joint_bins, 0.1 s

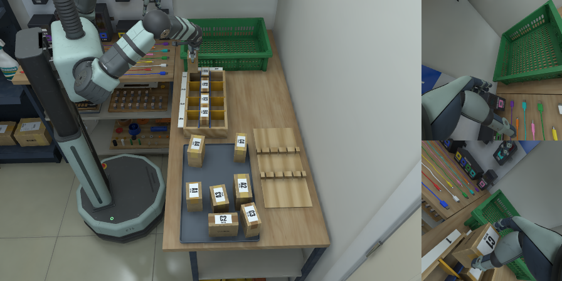R joints 127 -4 34 86 -4 -21 -48, 515 93 188, -1 0 -100, 33 94 0, 65, tips 13 1 105, 20 79 106, 5 79 105, -9 36 47. L joints 161 -12 -49 133 -29 -2 1, 399 391 281, 1 0 -100, -88 -47 -1, 81, tips 13 10 103, 18 -89 104, 3 -89 105, -11 -90 102. Torso joints 743. Base. Camera 165 -1146 1098, 21 61 -77, 94 -33 0

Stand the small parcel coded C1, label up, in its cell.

125 127 126 126 128 128 127 158 128 128 128 128 128 128 128 128 128 128 128 128 128 128 128 128 128 128 128 255 128 128 128 128 128 128 128 128 128 128 128 128 128 128 128 128
